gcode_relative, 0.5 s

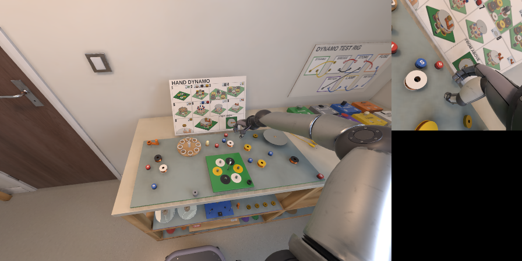R 596 -307 43, 0 0 -100, 99 16 0, 34, tips 13 17 104, 20 64 105, 5 64 105, -8 34 55. Base. Camera 133 -13 544, 72 -9 -69, -13 -99 0

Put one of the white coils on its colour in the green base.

G91 G1 X-15.4 Y20.5 Z6.5 A0.1 B0.1 C1.8 S41.8
